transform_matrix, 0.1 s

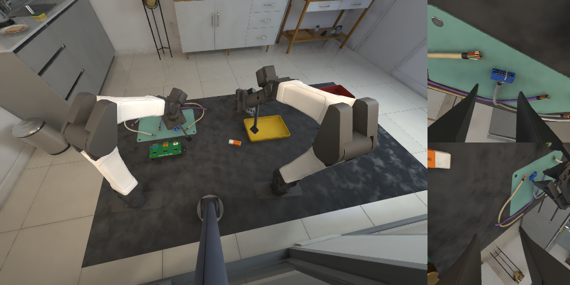R 364 -139 146, 37 64 -68, -23 77 60, 52. L 421 151 41, 56 22 -80, -42 91 -5, 52. Camera -90 -6 633, 55 -5 -83, -8 -100 0
right matrix: -0.901 -0.231 0.368 0.364 0.064 0.769 0.637 -0.139 -0.430 0.597 -0.677 0.146; gripper: 0.052
left matrix: -0.712 -0.418 0.564 0.421 -0.360 0.907 0.217 0.151 -0.602 -0.048 -0.797 0.041; gripper: 0.052

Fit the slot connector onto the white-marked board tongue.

right matrix: -0.901 -0.230 0.367 0.365 0.065 0.767 0.638 -0.139 -0.428 0.599 -0.677 0.146
left matrix: -0.697 -0.430 0.574 0.425 -0.334 0.903 0.271 0.153 -0.635 -0.003 -0.773 0.033
